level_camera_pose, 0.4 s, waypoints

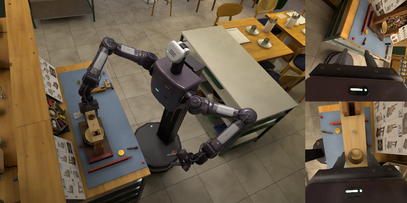R -231 1184 736, 14 94 -32, -92 0 -40, 60. L 287 1280 531, -69 70 19, -48 -64 60, 52. Base. Camera 1490, 11 79 61, 99 -13 0
R442796434514594468408500460060 L572820383431570519452436560052 B500500500

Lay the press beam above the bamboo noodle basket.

R442821434513594469408500460050
